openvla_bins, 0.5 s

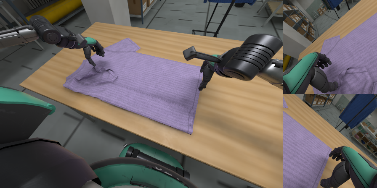R 242 -62 408, 9 48 87, 37 -83 42, 75, tips 15 2 124, 21 92 125, 4 91 125, -13 92 122, -28 93 108. L -220 -178 521, 8 49 87, -37 82 -44, 57, tips 15 -11 125, 21 -83 125, 4 -83 125, -12 -84 121, -28 -86 109. Base. Head 22 48. Camera 421, -7 -53 -85

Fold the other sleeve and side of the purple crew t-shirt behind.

131 121 136 128 128 128 160 128 129 128 128 125 128 129 127 128 128 124 128 128 124 129 138 150 138 136 130 126 185 128 130 128 128 126 128 128 126 128 128 126 128 128 125 128 128 128 128 128 128
